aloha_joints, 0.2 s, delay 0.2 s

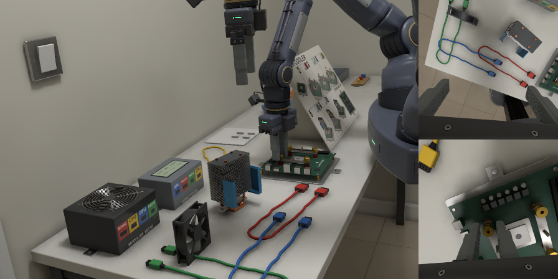R joints -25 55 -1 105 -34 33 88, 412 -21 53, 0 0 -100, -55 -83 0, 23. L joints -11 13 -15 88 -17 78 0, 443 303 342, 0 0 -100, 0 -100 0, 110. Torso joints 565. Base. Camera 320 1186 500, 22 -93 -31, -98 -20 -10
[-0.185, 0.230, -0.255, 1.537, -0.298, 1.368, -0.004, 1.00, -0.435, 0.957, -0.020, 1.836, -0.588, 0.572, 1.542, 0.21, 0.565, 0.000, 0.000, 0.000]

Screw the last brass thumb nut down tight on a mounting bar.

[-0.185, 0.230, -0.255, 1.537, -0.299, 1.368, -0.004, 1.00, -0.257, 0.971, 0.209, 1.836, -0.862, 0.677, 0.742, 0.21, 0.565, 0.000, 0.000, 0.000]
